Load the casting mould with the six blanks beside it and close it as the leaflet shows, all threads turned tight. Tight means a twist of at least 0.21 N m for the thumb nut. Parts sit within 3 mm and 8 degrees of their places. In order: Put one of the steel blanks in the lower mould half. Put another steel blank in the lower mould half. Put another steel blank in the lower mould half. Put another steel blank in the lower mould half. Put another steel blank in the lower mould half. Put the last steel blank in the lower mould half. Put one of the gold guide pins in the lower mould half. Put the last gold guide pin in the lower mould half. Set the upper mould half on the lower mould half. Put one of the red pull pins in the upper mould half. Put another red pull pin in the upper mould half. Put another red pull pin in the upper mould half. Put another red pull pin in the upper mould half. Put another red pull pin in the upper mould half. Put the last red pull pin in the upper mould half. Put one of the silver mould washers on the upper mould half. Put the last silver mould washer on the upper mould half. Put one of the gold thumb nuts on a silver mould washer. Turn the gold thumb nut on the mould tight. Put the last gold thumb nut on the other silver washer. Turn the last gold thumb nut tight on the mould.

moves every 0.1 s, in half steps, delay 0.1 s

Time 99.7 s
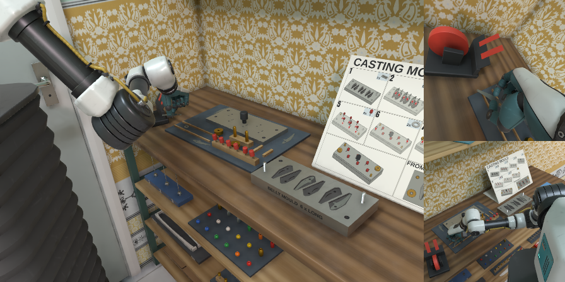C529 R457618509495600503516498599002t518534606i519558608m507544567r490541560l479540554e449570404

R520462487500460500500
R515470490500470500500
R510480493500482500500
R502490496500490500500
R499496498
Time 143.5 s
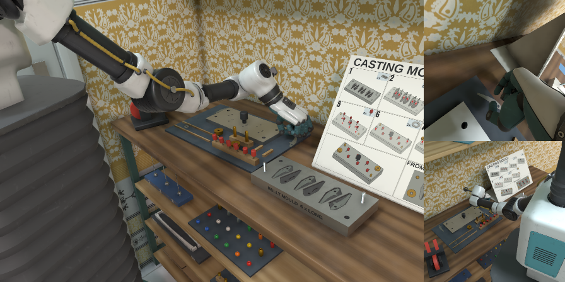C529 R549629472501600508591502459007t517532607i518563608m506544574r490540566l478540560e463566429

hold
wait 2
R496484500499500497500
R496474500497500496500
R497472501497500496500
R497476501
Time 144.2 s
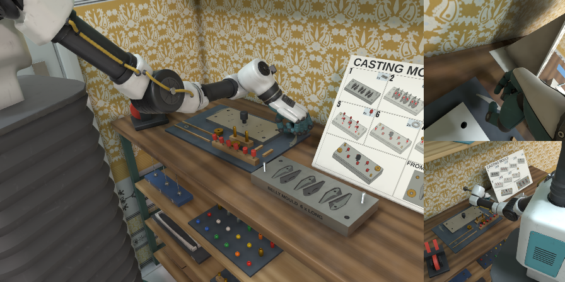C529 R549627472502600507591501459008t517531606i518564608m506544574r490540566l478540560e463566428

R496484498499502497500
hold
hold
R502486501500490500500
R504478502500482500500
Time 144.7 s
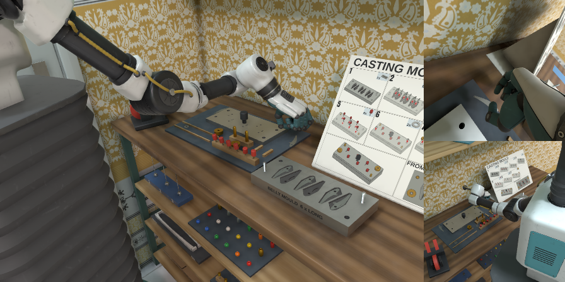C529 R549624472504600506591499459008t517531606i518564608m506544574r490540566l478540560e462567428

R502492501500484500500
R498510499500490500500
R498512499
hold
hold
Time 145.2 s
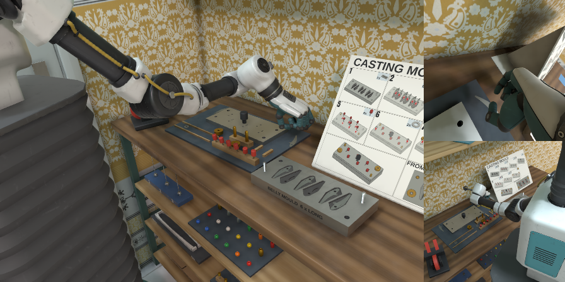C529 R550624472503600506595499469008t517531606i518564608m506544574r490540566l478540560e462568426

hold
R496508498
R496522498501500498500
R498530499
R498532499
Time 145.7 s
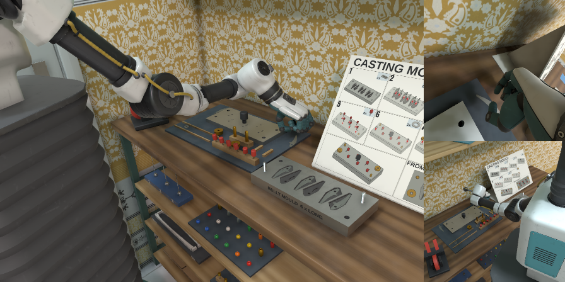C529 R550626473503600506595499469008t517531606i518564608m506544574r490540566l478540560e462568426

R498528499
R496520500
R497506501
R496500500
R496500498
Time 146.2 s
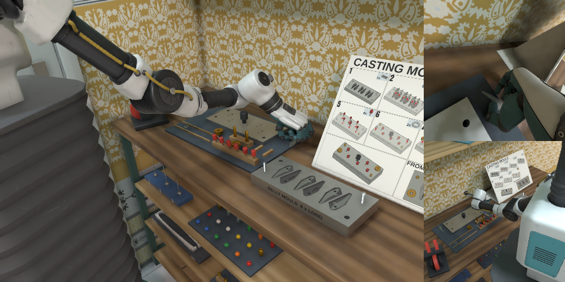C529 R550633473504600507595498469008t517531606i518564608m506544574r490540566l478540560e462566428

Ri500499500
Rt500504501i500495500
hold
Ri501495500
Rt501503500i501495500
R499500497t501503500i501495500
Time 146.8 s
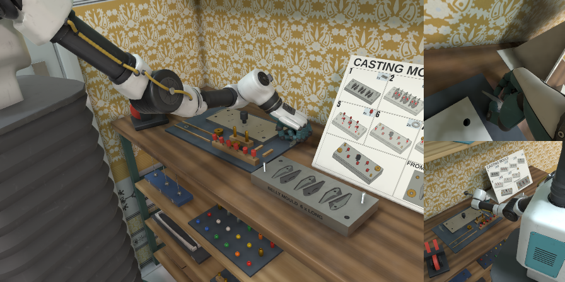C529 R550633473504600507595498469004t517532607i518560608m506544574r490540566l478540560e462566428

Ri500495500
R499498497t501500499i500499499l501500499
Rt501502498i500498498m500500497r500500497l501500498
Rt501503498l501500497
Rt500504499i501496499m500500497r500500497
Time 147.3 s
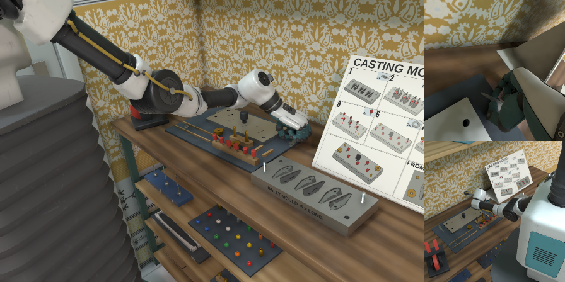C529 R550633473504600507595499469002t518533606i519556608m506544574r490540565l479540559e462566428

Rm500500497r500500497l500500498
Ri501496498m500500497r500500497l500500498
Rm500500497l500500498
R498496499
R496490498m500500498r500501498l500501498
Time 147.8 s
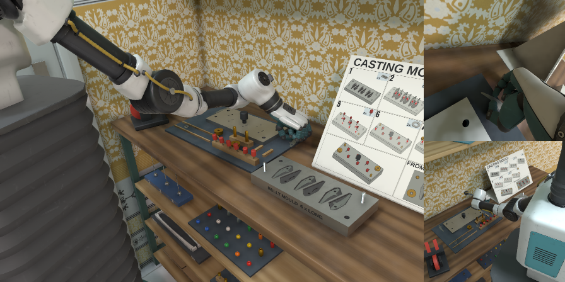C529 R550633473504600507595498469002t518533607i519556608m507544569r490540561l479540556e462566428

R496482498
R496474500
R496470500
R496472498
R498476499
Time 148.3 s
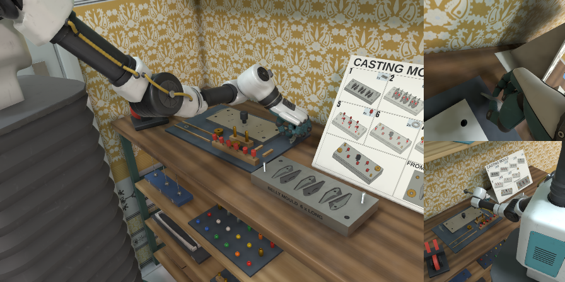C529 R550629473504600507595498469002t517533607i519556608m507544566r490541559l479541553e462568426

R498484499
hold
R498496499
hold
R498492499500502500500
R496480491500504500500
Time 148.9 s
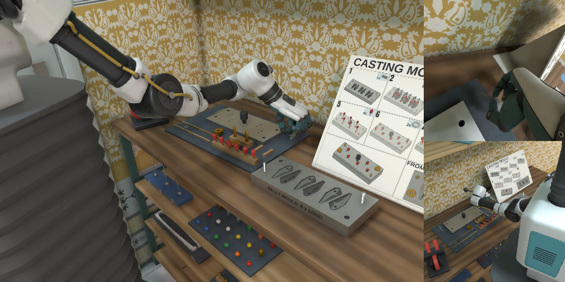C529 R550626473504600507595498469002t517533607i519556608m507544566r490541559l479541553e462568426

R493466478500506500500
R487466451499512502500
R482476426498518504500
R478486412496524503500
R476492407496526503500
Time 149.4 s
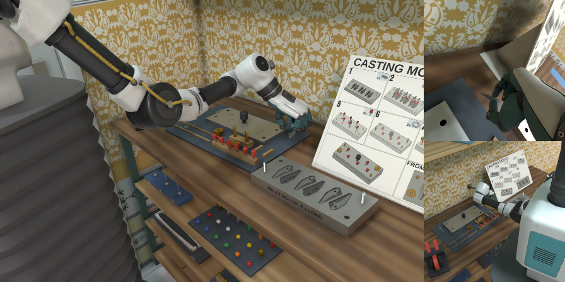C529 R548621465503600506593499462002t517533607i519556608m507544566r490541559l479541553e462571417

R477496405495526504500
R478498403495526504500
R478498403496526503500
R479498406496526503500
R479498410494526504500
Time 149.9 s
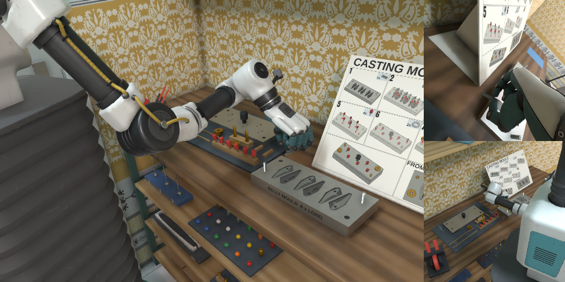C529 R542620436502600502579500439002t517533607i519556608m507544566r490541559l479541553e461574396

R479500422495522502500
R486510448497514501500
R494520477499506502500
R498514495499502502500
R497504501
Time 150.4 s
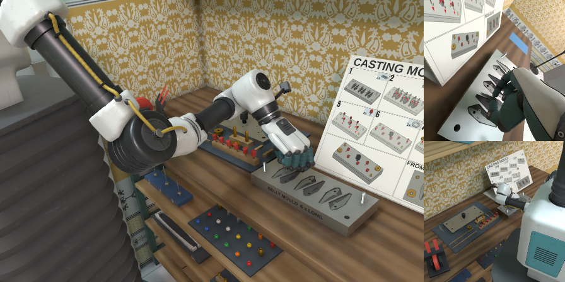C529 R538623419500600499568499427002t517533607i519556608m507544566r490541559l479541553e462572382

hold
hold
R499506502
R499514502
R499516502
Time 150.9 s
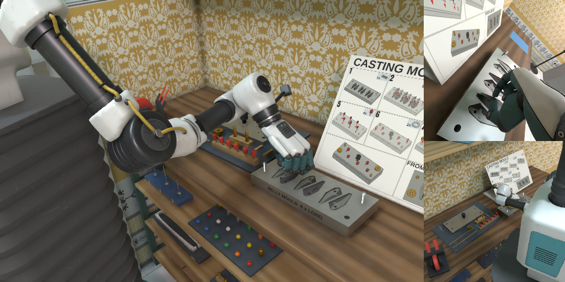C529 R538624419500600499568499427002t517533607i519556608m507544566r490541559l479541553e462573383

R497512501
R497506501
hold
hold
hold
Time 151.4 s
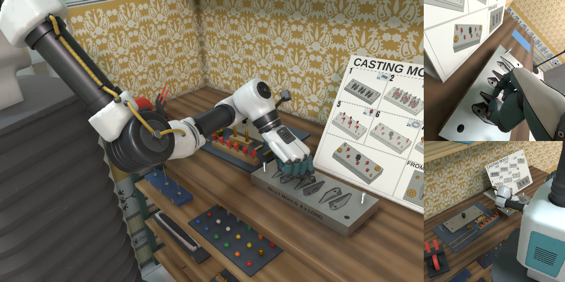C529 R538627419500600499568499427002t517533607i519556608m507544566r490541559l479541553e461574384

hold
hold
R499500502
hold
hold
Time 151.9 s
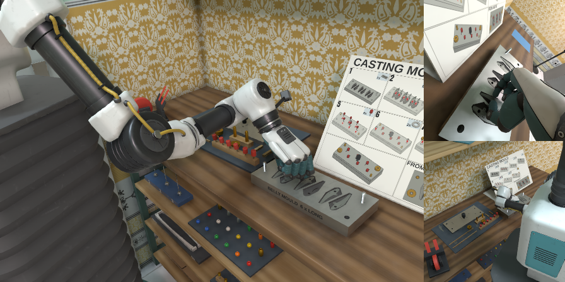C529 R538627419500600499568499427002t517533607i519556608m507544566r490541559l479541553e461574384

Rt500503498i500498499
Rt500501499i500499500
Rt500499500i500501500
Rt500496500i500503500
Rt500495502i500505500
R497498501t500496501
Rt500496501
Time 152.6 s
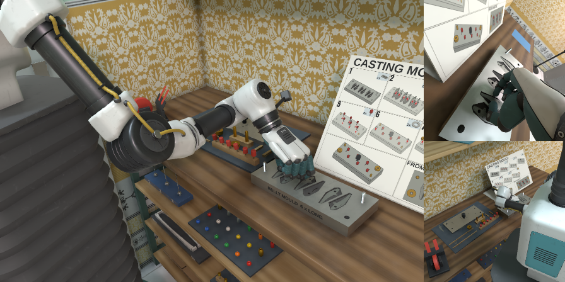C529 R538628419500600499568499427005t517532606i519558607m507544566r490541559l479541553e461574384

hold
Rt500496501
hold
hold
Rt501502500i499502500m500500508r500499507l500498506
Rt500502499i499499499m500500507
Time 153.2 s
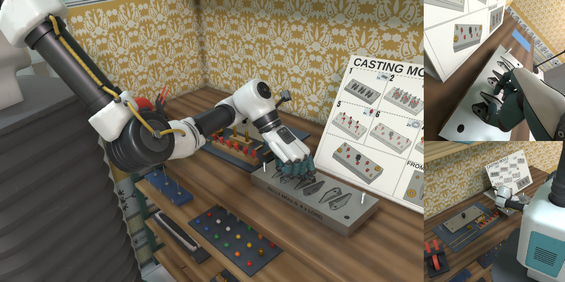C529 R538628419500600499568499427009t517528607i519561608m507544566r490541559l479541553e461574384

R499496502t500503499m500500502r499500502l500500502
R500486500t500502499i500498499m500500497r500500497l501501498
R500472500t500501501i500502501m500500502r500500501l500500501
R497468501t500500501m500500502r500500502l500500502
R497474501m500500502r500500502l500500502
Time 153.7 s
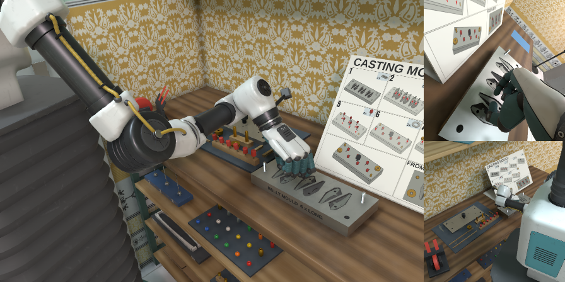C529 R538625419500600499568499427006t517531606i518561607m507543571r490540563l479539557e461573383

Rm500500501r500500501
Rr500500501
hold
R499496502
R497494501
hold
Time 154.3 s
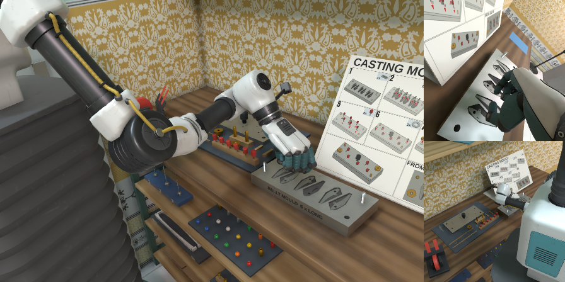C529 R538622419500600499568499427007t517531607i518563608m507543574r490540566l479539559e462572382

R497494501
hold
hold
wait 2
Rt501501500i499501501
Rt517509502i498513507m499500510r500500502l500500501
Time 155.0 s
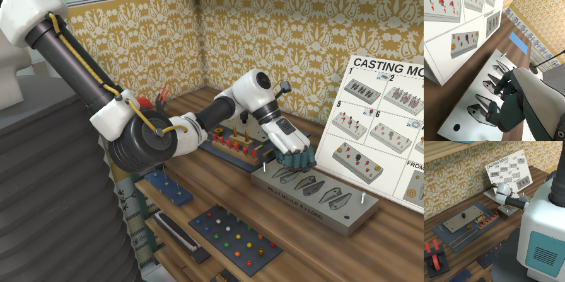C529 R538622419500600499568499427007t517531607i518563608m507543574r490540566l479539559e462572382

Rt538525498i498539510m498516537r499503524l500499510
Rt544542486i504561499m496563549r495536552l495511534
Rt529552473i508558486m499604517r493589538l484551542
Rt501550468i508535484m500586491r494594508l478578516
Rt491531478i506514490r497564480l484565492
